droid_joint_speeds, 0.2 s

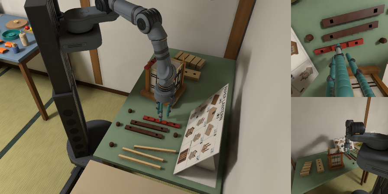R joints -7 67 82 76 -7 25 26, 415 -335 57, -1 0 -100, -100 5 1, 45. Torso joints 915. Base. Camera 115 -1142 999, 18 70 -69, 97 -24 0

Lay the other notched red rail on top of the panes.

[0.02, -0.02, 0.07, -0.05, 0.00, -0.03, 0.02, 0.64, -0.001, 0.000, 0.000, 0.00]
